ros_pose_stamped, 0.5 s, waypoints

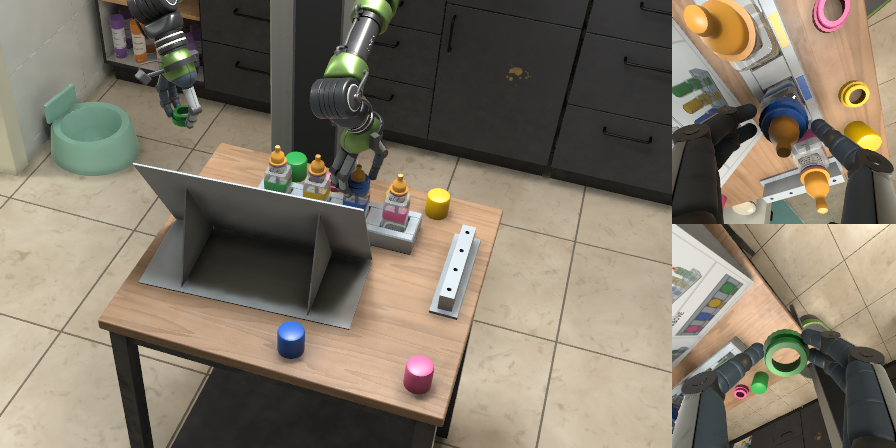R 504 -220 201, 0 0 -100, -71 -70 0, 39, tips 0 -28 145, 12 26 146, -12 31 146. L 567 147 125, 2 1 -100, -71 70 -1, 57, tips 0 38 146, 12 -36 147, -12 -36 147. Base. Camera 1981 179 1299, -74 -4 -68, -9 99 4
right_pose: {position: {x: 0.5039, y: -0.2199, z: 0.2013}, orientation: {x: 0.923, y: -0.384, z: -0.001, w: 0.000}}
right_gripper: {position: 0.0395}
right_thumb: {thumb_x: 0.0000, thumb_y: -0.0283, thumb_z: 0.1445}
right_index: {index_x: 0.0115, index_y: 0.0260, index_z: 0.1460}
right_middle: {middle_x: -0.0115, middle_y: 0.0306, middle_z: 0.1459}
left_pose: {position: {x: 0.5670, y: 0.1471, z: 0.1253}, orientation: {x: -0.385, y: 0.923, z: -0.001, w: 0.011}}
left_gripper: {position: 0.0571}
left_thumb: {thumb_x: 0.0000, thumb_y: 0.0378, thumb_z: 0.1458}
left_index: {index_x: 0.0115, index_y: -0.0365, index_z: 0.1466}
left_middle: {middle_x: -0.0115, middle_y: -0.0364, middle_z: 0.1466}
base: {forward: 0.0000, left: 0.0000, turn_left: 0.000}

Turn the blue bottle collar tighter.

right_pose: {position: {x: 0.5037, y: -0.2197, z: 0.2015}, orientation: {x: 0.923, y: -0.384, z: -0.001, w: 0.000}}
right_gripper: {position: 0.0245}
right_thumb: {thumb_x: 0.0000, thumb_y: -0.0061, thumb_z: 0.1375}
right_index: {index_x: 0.0115, index_y: 0.0130, index_z: 0.1428}
right_middle: {middle_x: -0.0115, middle_y: 0.0057, middle_z: 0.1374}
left_pose: {position: {x: 0.5666, y: 0.1474, z: 0.1259}, orientation: {x: -0.467, y: 0.884, z: 0.001, w: 0.007}}
left_gripper: {position: 0.0573}
left_thumb: {thumb_x: 0.0000, thumb_y: 0.0377, thumb_z: 0.1459}
left_index: {index_x: 0.0115, index_y: -0.0372, index_z: 0.1466}
left_middle: {middle_x: -0.0115, middle_y: -0.0369, middle_z: 0.1466}
